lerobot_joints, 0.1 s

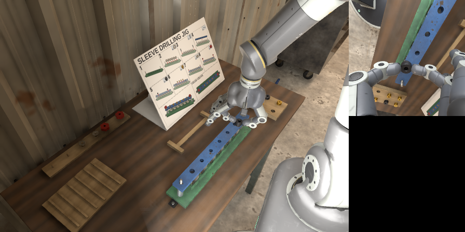R joints 66 15 22 136 -20 35 -54, 314 -261 128, 1 0 -100, 99 16 1, 19, tips 0 -24 157, 30 97 175, 0 19 159, -30 97 175. Torso joints 814. Base. Camera 217 410 816, 32 -62 -72, -88 -47 2
{"j1.pos": 66.5, "j2.pos": 15.0, "j3.pos": 22.0, "j4.pos": 136.0, "j5.pos": -19.9, "j6.pos": 35.0, "j7.pos": -53.8, "grip.pos": 12, "thumb_x.pos": 0.0, "thumb_y.pos": -23.7, "thumb_z.pos": 157.4, "index_x.pos": 30.3, "index_y.pos": 97.4, "index_z.pos": 175.4, "middle_x.pos": 0.0, "middle_y.pos": 18.7, "middle_z.pos": 159.4, "ring_x.pos": -30.3, "ring_y.pos": 97.1, "ring_z.pos": 174.7, "t1.pos": 813.9, "forward.pos": 0.0, "left.pos": 0.0, "turn_left.pos": 0.0}

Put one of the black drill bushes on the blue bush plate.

{"j1.pos": 60.5, "j2.pos": 12.7, "j3.pos": 23.5, "j4.pos": 139.2, "j5.pos": -18.1, "j6.pos": 33.9, "j7.pos": -45.2, "grip.pos": 3, "thumb_x.pos": 0.0, "thumb_y.pos": -21.6, "thumb_z.pos": 156.3, "index_x.pos": 30.3, "index_y.pos": 97.3, "index_z.pos": 175.5, "middle_x.pos": 0.0, "middle_y.pos": 13.9, "middle_z.pos": 157.4, "ring_x.pos": -30.3, "ring_y.pos": 97.2, "ring_z.pos": 174.6, "t1.pos": 813.9, "forward.pos": 0.0, "left.pos": 0.0, "turn_left.pos": 0.0}
